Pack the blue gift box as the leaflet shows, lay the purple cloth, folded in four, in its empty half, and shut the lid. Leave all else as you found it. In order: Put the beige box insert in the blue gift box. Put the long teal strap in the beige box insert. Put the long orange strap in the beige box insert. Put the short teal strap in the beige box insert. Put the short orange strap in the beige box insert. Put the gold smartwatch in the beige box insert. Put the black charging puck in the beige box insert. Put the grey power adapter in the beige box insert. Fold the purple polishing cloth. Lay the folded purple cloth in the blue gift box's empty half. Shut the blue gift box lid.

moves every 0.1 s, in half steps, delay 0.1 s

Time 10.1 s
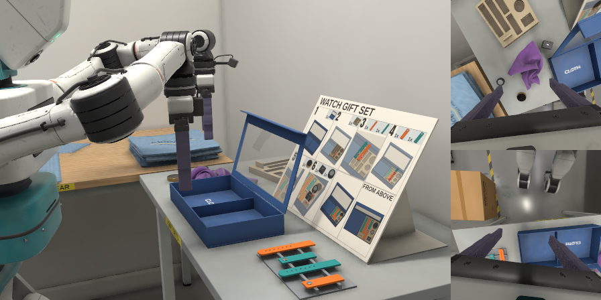C513 R475574502500600500492500600128e455525432 L483574615500600500508500400128e411517634

hold
R500496500 L500496500
R500486500e500486500 L500486500e500486500
R500474500e500472500 L500474500e500472500
R500462500e500462500 L500462500e500462500
R500454500e500458500 L500454500e500458498
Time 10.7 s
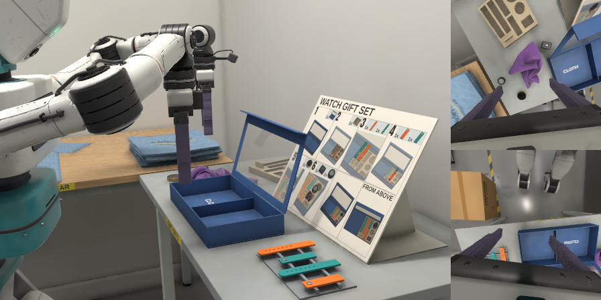C513 R475569502500600500492500600128e455521432 L483569615500600500508500400128e411514634

R500450500e500456502 L500450500e500458498
R500456500e500460502 L500456500e500460500
R500462500e500460500 L500462500e500460500
R500462500e500460500 L500462500e500460500
R500460500e500460500 L500460500e500460500
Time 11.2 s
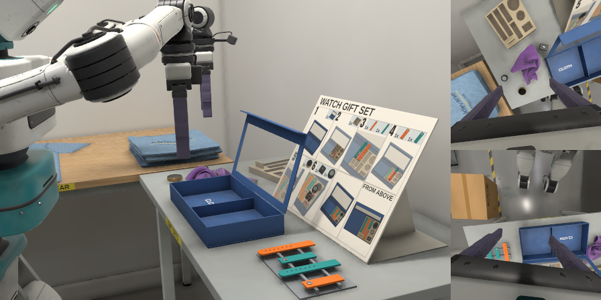C513 R475557502500600500492500600128e455510432 L483557615500600500508500400128e411502633

R500460500e500460500 L500460500e500460500
R500462500e500462500 L500462500e500462500
R500464500e500462500 L500464500e500462500
R500462500e500462500 L500462500e500462500
R500462500e500462500 L500462500e500462500
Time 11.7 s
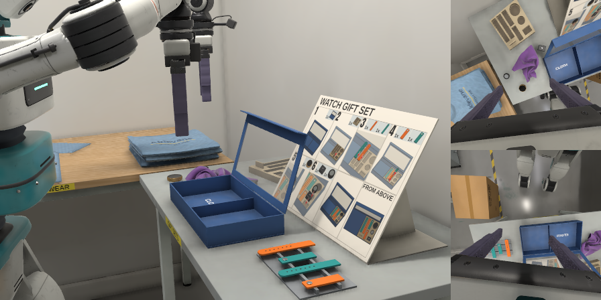C513 R475546502500600500492500600128e455499432 L483546616500600500508500400128e411491633

R500464500e500462500 L500464500e500462500
R500464500e500464498 L500464500e500462500
R500470500e500466498 L500470500e500466502
R500482500e500476498 L500482500e500476502
hold
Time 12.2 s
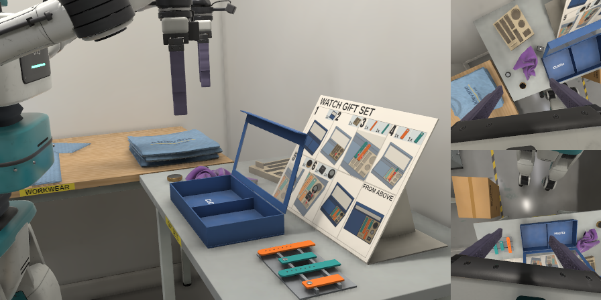C513 R475536502500600500492500600128e455488432 L483536615500600500508500400128e411481634

hold
L500500500
hold
hold
R500500500 B502500501
B511500506
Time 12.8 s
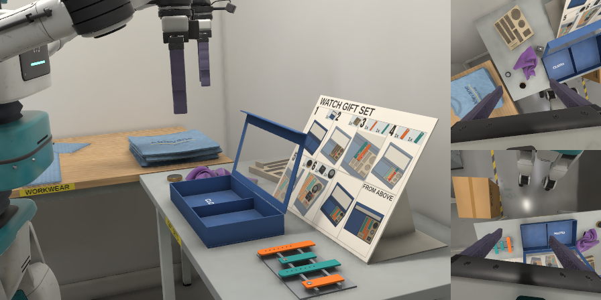C513 R475536502500600500492500600128e455487432 L483536615500600500508500400128e411480634

B526500513
B540501520
B550501525
L502502502 B555501528
B557502529
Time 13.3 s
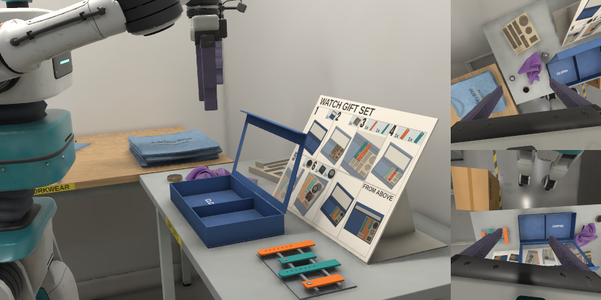C513 R492536510500600500486500599128e476487439 L493536624500600500514500401128e420480638

B554502528
B546501524
B535500518
L497496496 B522500512
hold
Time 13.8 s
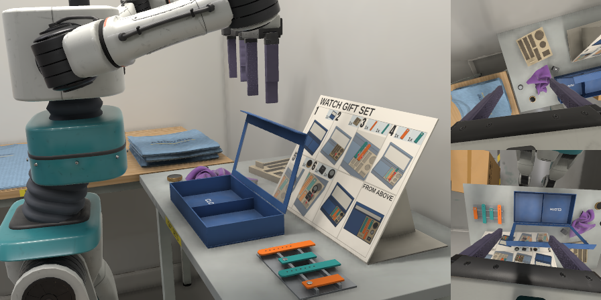C513 R519537526500600500477500597128e510487454 L509537639500600500524500403128e434480646

L498498500
hold
hold
hold
hold
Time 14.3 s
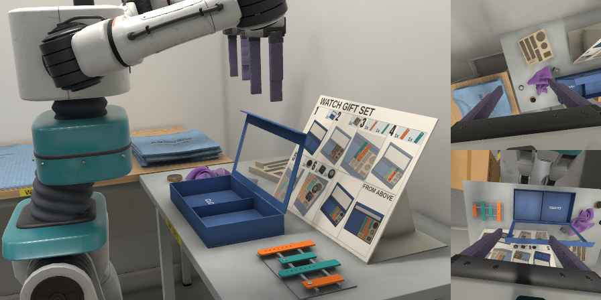C513 R520536527500600500476500597128e512487455 L509536640500600500524500403128e435480647

hold
L505524495500518500460
L513554490500536500460
L518580486500552500460
L522594483500566500460
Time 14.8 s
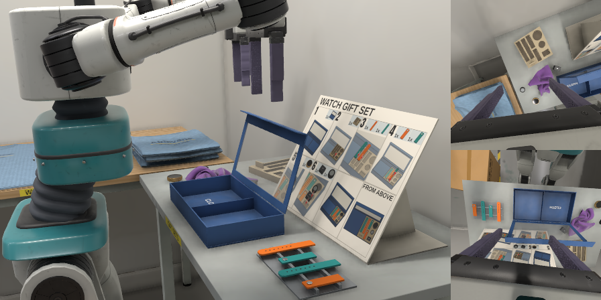C513 R520536527500600500476500597128e512487455 L511542639500600500511500401115e436482647

L525604481500574500460e524534499
L527610477500578498460e529534496
L525610477500578498460e531538494
L523604479500574498460e531538492
L520584484500560498460
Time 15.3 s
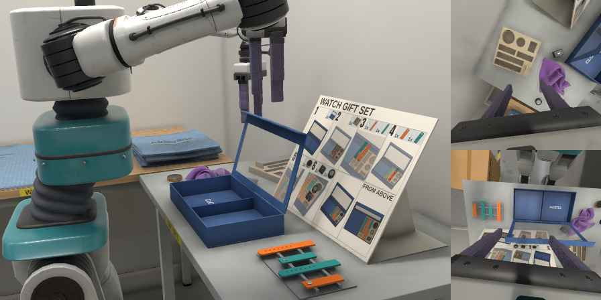C513 R520536527500600500476500597128e512487455 L517568634499600500450500413075e444492646

L516564488500544498472
L511546491500532498500
L509532495500524500500
L504518497500514500500
hold
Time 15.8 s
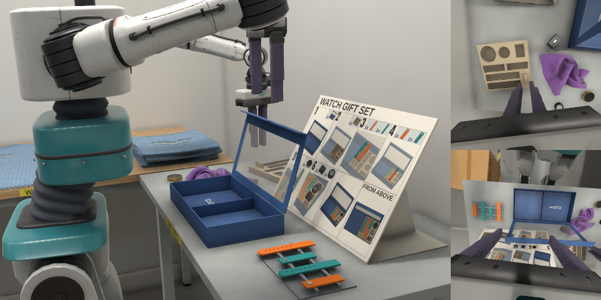C513 R520536527500600500476500597128e512487455 L521588631500600500416500446020e451500644

hold
hold
hold
L500520500
L500540500
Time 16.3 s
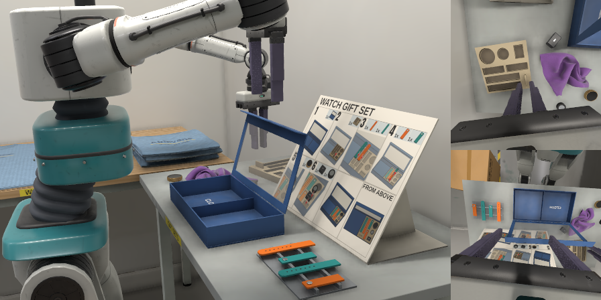C513 R520536527500600500476500597128e512487455 L521589630500600500414500449020e451500644

L500546502
L500544502
L500538500498500498500
L500530500e502508498
L500520500
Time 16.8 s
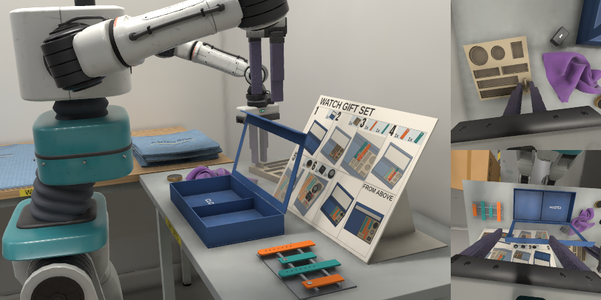C513 R520536527500600500476500597128e512487455 L521601630500600499414500449020e452506643

L500514498
L500508500
hold
L500500500
hold
L500500500500500500480
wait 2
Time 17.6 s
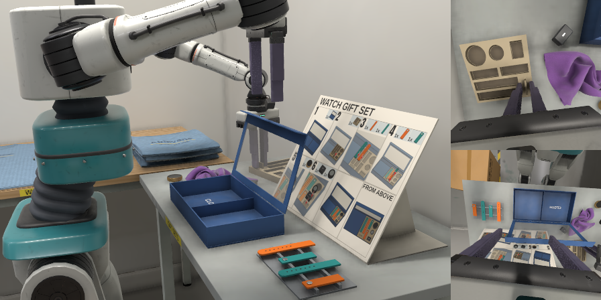C513 R520536527500600500476500597128e512487455 L521604630500600499414500449020e453507643

hold
hold
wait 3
L490478501
L475456503502502500500
L447444505500506500500
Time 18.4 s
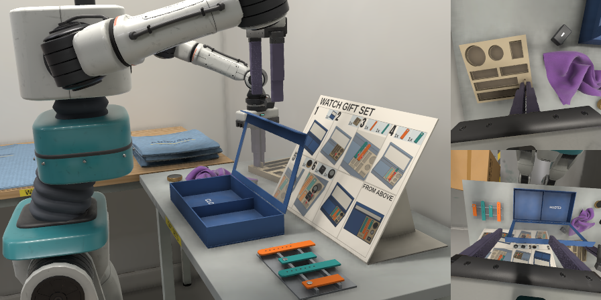C513 R520536527500600500476500597128e512487455 L520602630500600500414500449004e452506643

L418442508500508500500
L404442508500508500500e402470540
L397440505500510502500
L393440501498512504500
L394440497498512504500
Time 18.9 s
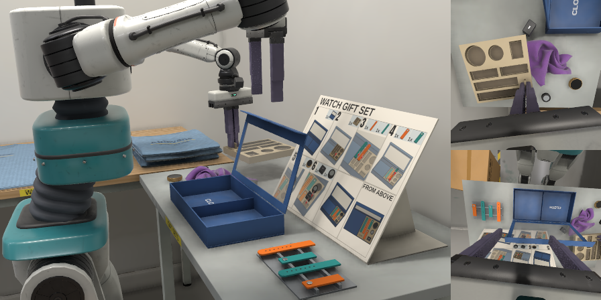C513 R520536527500600500476500597128e512487455 L499586632502600501411502455004e428499654

L394440493499512504500
L395440485500514502500
L399440473500516502500
L404440462499518504500
L423442440499522504500
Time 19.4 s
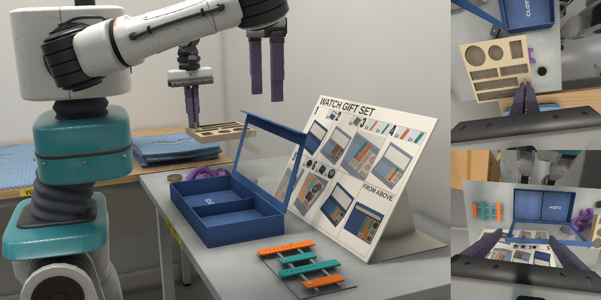C513 R520536527500600500476500597128e512487455 L470569629502600500406502467004e399505656

L448448417500524502500
L483462399500518502500
L510478386499510504500e600426505
L525494382498502504500
L529506381498496502500
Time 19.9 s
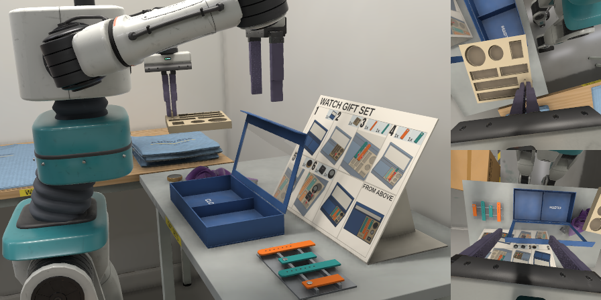C513 R520536528500600500476500597128e512487455 L459557605500600501401501484004e405498656

L527522380496492499500
L527532382496492499500e638448445
L528542387496492499500e636462430
L528552389496490499500e631482418
L530558393496490499500e622502409
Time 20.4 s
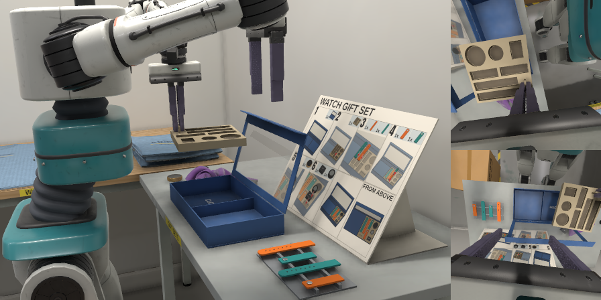C513 R520536527500600500476500597128e512487455 L466564574500600502403500477004e444481643

L531562397496492499500e609514403
L531564401496492498500e595528403
L530564409498492498500e578534409
L523554426498494500500
L517542444
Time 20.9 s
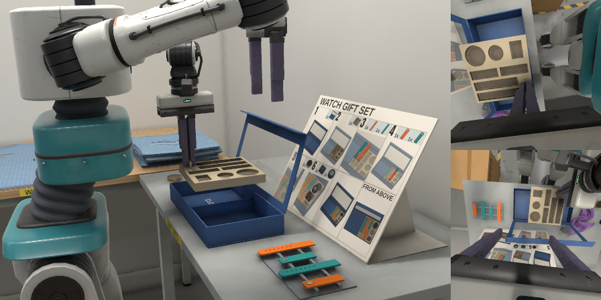C513 R520536527500600500476500597128e512487455 L474581547500600501405500469004e473485616

L513534463498498498500
L507530479498498498500
L503518490
hold
hold
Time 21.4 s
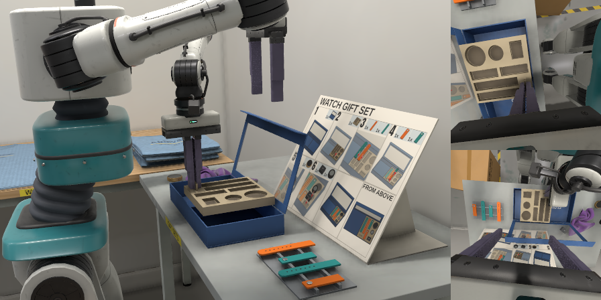C513 R520536527500600500476500597128e512487455 L477590538500600501405500467004e479491606

hold
hold
L500496482498500502500
L502494466495500505500
L507496463495500505500
L508500465497500506500
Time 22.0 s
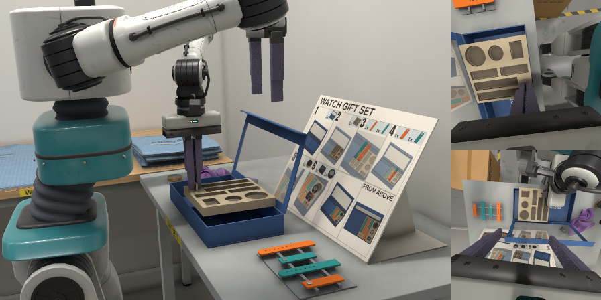C513 R520536528500600500476500597128e512487455 L477589536499600499405499467004e480492605

L507506477498500504500
L503510488
L502510496
L504506499
L506506499
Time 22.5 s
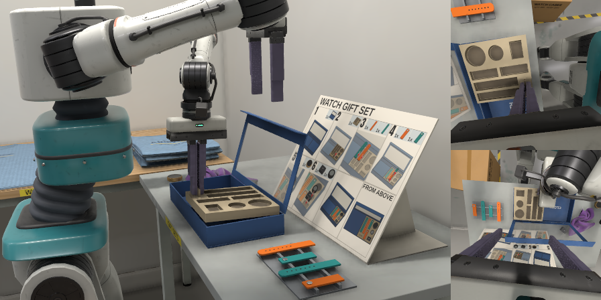C513 R520536527500600500476500597128e512487455 L479591529495600497406494467004e482495601

L504506499500500498500
L502508498503500494500
L502510496503500492500
L503510494503500492500
L501510496
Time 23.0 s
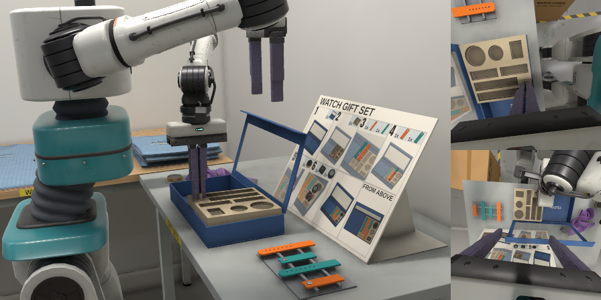C513 R520536528500600500476500597128e512487455 L480593529498600498405497467004e482496599

L500512498e503502494
L500516498e502506496
L500524500e503510494
L500532500
L500530500
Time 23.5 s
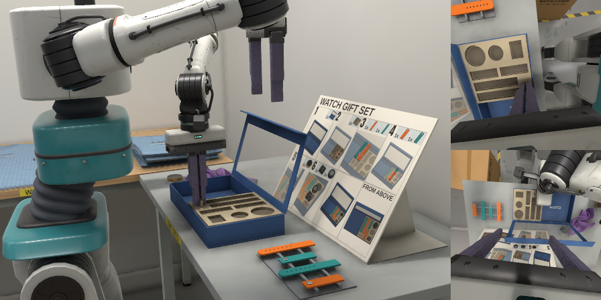C513 R520536527500600500476500597128e512487455 L480597528500600499406500467004e483497596

L498526502
L498514502
hold
L500500500
hold
L500500500500500500510
L500500500500500500508
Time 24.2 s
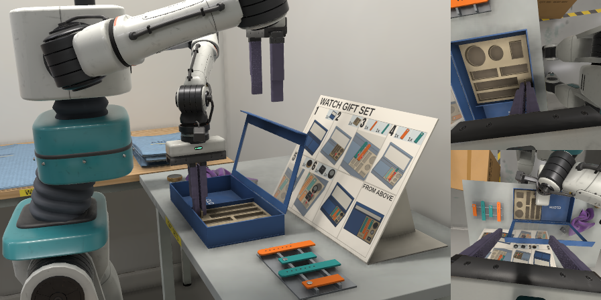C513 R520536527500600500476500597128e512487455 L480603528500600499405500467004e484501595

hold
hold
hold
hold
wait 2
L500496500
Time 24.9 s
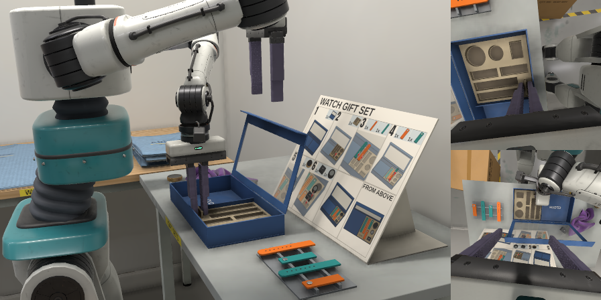C513 R520536527500600500476500597128e512487455 L480603528500600499405500467012e484501595

L500484500
L500470500
L500460500
L500460500
L500476500
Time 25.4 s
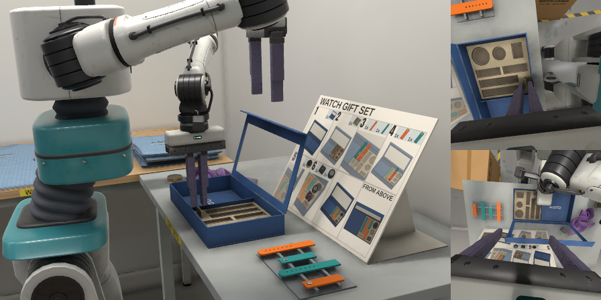C513 R520536527500600500476500597128e512487455 L480597528500600499405500467012e483497597

hold
hold
R500512486500518500460e495488479 L502484518
R498526468500540500460e491486459 L501466542
R496538451500558500460e491502444 L500452564
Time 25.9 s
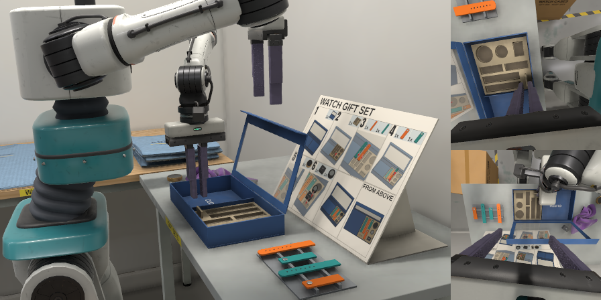C513 R520538525500600500486500599128e511486453 L480591531500600499405500467012e482494599

R497548441500572500500e490516436 L499446585e453458585
R498554435500580500460e488520432 L500440595e438456595
R499556431500584502460e484522432 L499438601
R505558432500584502460e482524435 L499436603
R508560435500586500460 L501436603
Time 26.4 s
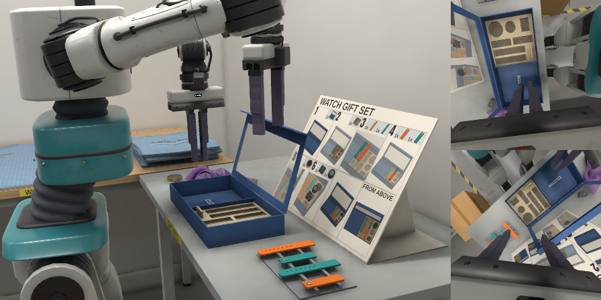C513 R520551510500600500549500587084e508490435 L480577553501600498405500467012e467484624

R512558435500586500474 L501436603
R514558435500586502500 L499436603
R516560438500586502500 L499436603504500501500
R516560439498586500500 L501436603e410502543
R518560438498586500500 L501436603e417506534
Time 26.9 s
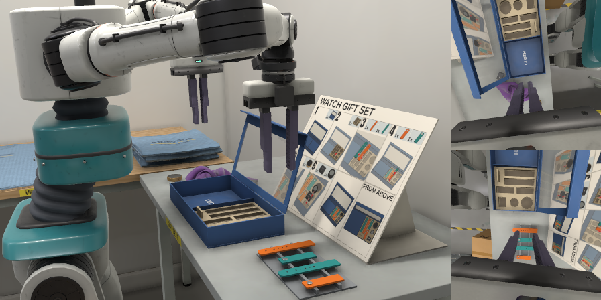C513 R523569490500600500599500514036e501498419 L480557584501600499405501467012e440483646

R520560438500586500500 L501436603e428512525
R522560440500586498500 L499438601e437512518
R522560440500584498500 L500442595504500502500
R520558440500582500500 L500452579
R519554444498578500500 L500462561
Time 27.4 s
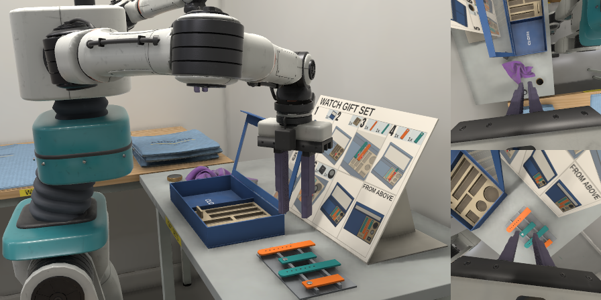C513 R529586473500600500577500436036e493505409 L480540611501600499405500468012e420486653

R516544456498564500500 L502472545
R512534467500550500500 L502480534
R509526475500536498500 L500490518
R506518481500526498500
R502508488500514500500 L500500500
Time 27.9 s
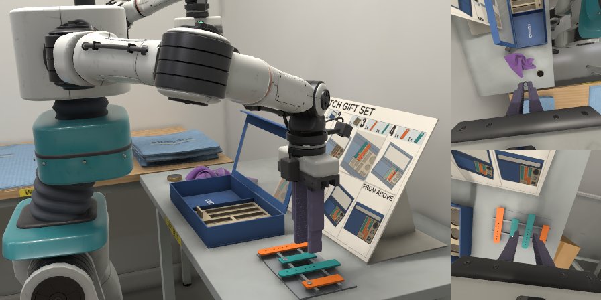C513 R532597463500600500536500407036e489509405 L480534620500600500405500468012e416487654

R500502498
hold
hold
R500500500
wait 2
R500518500
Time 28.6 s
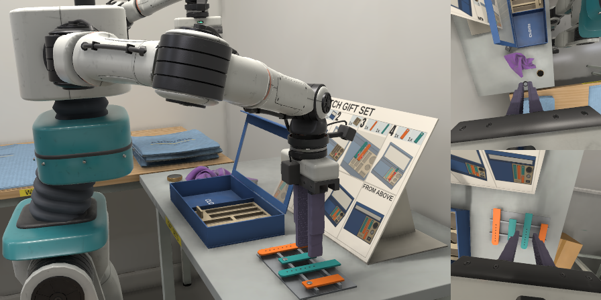C513 R532597462500600500532500405036e489509404 L480534620500600500405500468012e416487654

R500534498
R500534498
R500526500
R500520500
R500514500
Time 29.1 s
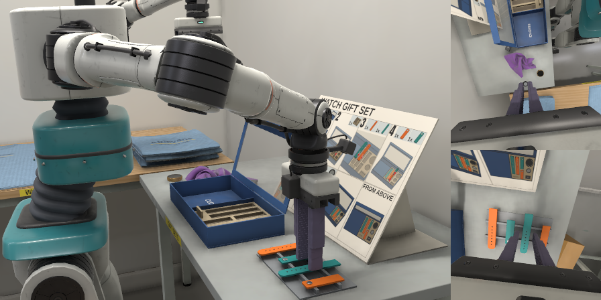C513 R532604462500600500533500405036e490512405 L480534620500600500405500468012e416487654

R500508500
hold
hold
R500498500498500500474
hold
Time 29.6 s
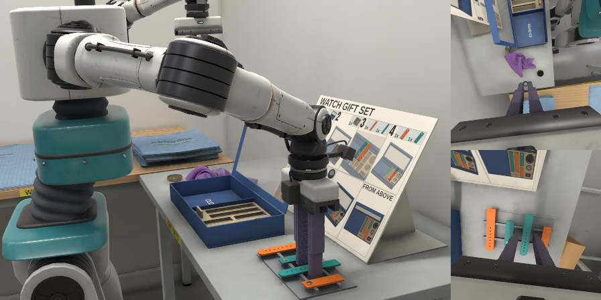C513 R532606462500600500532500405036e490512405 L480534620500600500405500468012e416487654

R500500500
hold
hold
hold
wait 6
R495480507500490500500
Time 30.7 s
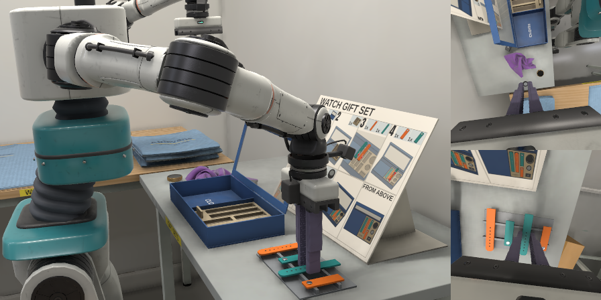C513 R532606462500600499533499405021e490512406 L480534620500600500405500468012e416487654

R488462519500474500500
R477464537500450500500
R467474556500428500500e520488519
R459478567500414502500e527486526
R457478571500408502500e532490534
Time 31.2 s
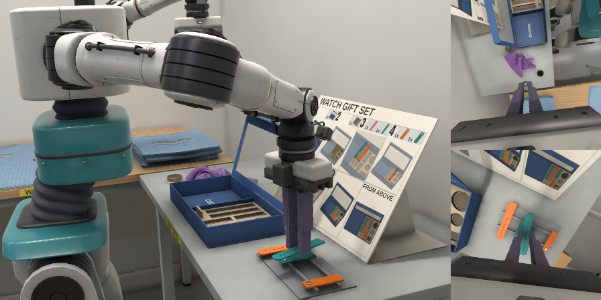C513 R527599470501600499565499424021e492510407 L480534620500600500405500467012e416487654

R456478573500408502500e535492541
R456480575502408500500e535490543
R454484577502408500500
R454486575500408502500
R456488577500408502500
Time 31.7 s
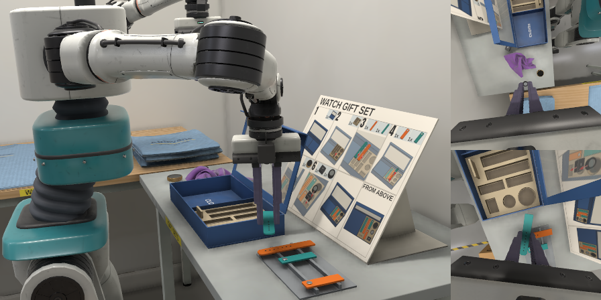C513 R515593490501600500600499503021e502507419 L480534620500600500405500468012e416487654

R456492579500408502500
R456494579502408500500
R457496581502408500500e530496582
R463500582500408502500e525492590
R469504583500408502500
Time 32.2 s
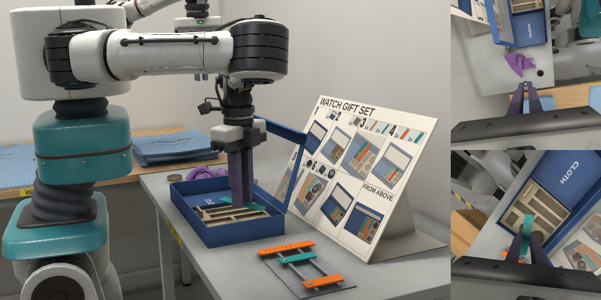C513 R503591512501600500560500580021e512507440 L480534620500600500405500468012e416487654

R477508584502410500500
R484512581502416500500
R492516565502430500500
R498518550502448500500
R500522530502468500500
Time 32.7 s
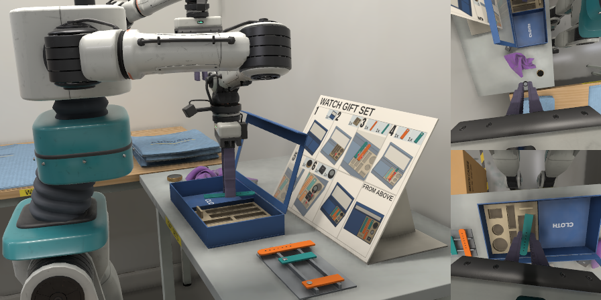C513 R497594534500600499483501599021e515508464 L480534620500600500405500468012e416487654

R500526514500484498500
R499518504500494498500
hold
hold
hold
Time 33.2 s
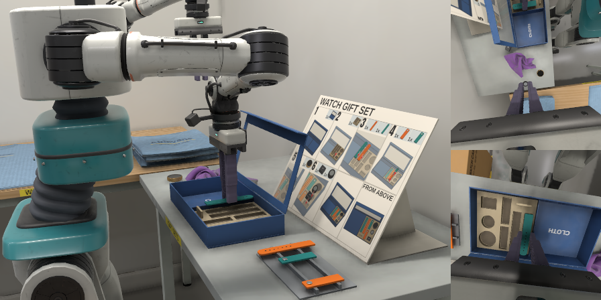C513 R497598539500600500467500594021e515511468 L480534620500600500405500468012e416487654

hold
R502504500
R504510501
R502510500
R500508500
hold
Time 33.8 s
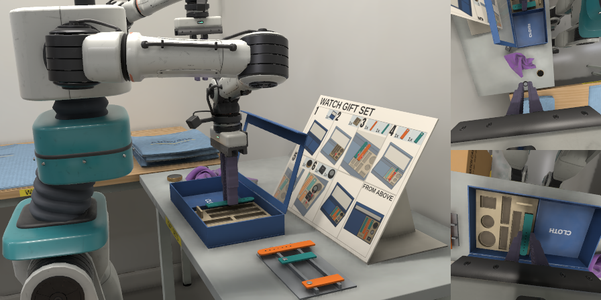C513 R498600539500600500467500594021e514512468 L480534620500600500405500468012e416487654

hold
hold
R500500500500500500510
R500500500500500500505
hold
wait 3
